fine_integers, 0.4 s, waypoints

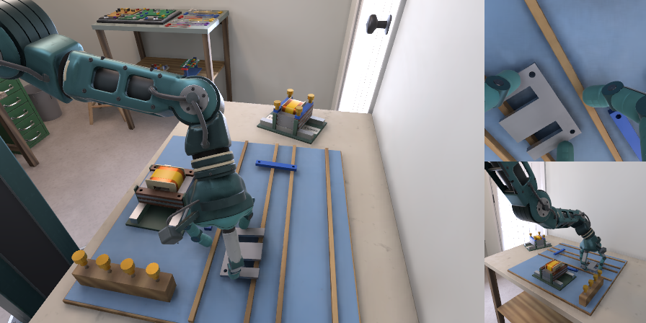R 549 -25 37, -2 -1 -100, -58 82 1, 75, tips 0 -55 152, 23 14 149, -48 28 153. Base. Camera 665 -288 455, -21 74 -64, 97 25 -3
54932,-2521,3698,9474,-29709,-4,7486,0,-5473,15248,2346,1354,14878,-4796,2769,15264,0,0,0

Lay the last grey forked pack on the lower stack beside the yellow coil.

54949,-2519,5858,9493,-29732,29,6071,0,-3297,14961,2319,1347,14796,-2188,1264,14758,1,0,0
